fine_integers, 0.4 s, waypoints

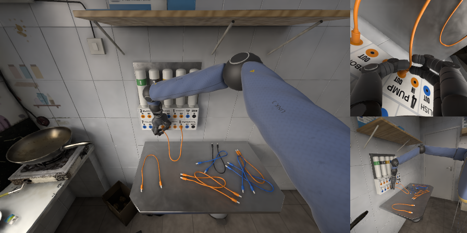R 888 196 199, 34 -6 -94, -60 75 -26, 0, tips 0 -9 159, 15 15 160, -15 12 161. Base. Head 7 31. Camera 145 10 778, 85 11 -51, 13 -99 0
88777,19584,19930,-9787,26546,-2490,26,0,-939,15866,1517,1458,16033,-1517,1216,16103,0,0,0,1303,5368

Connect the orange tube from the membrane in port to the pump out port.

90070,19453,19852,-9760,26554,-2487,33,0,805,14514,1517,-387,15003,-1517,-768,14981,17,3,-1,1290,5379
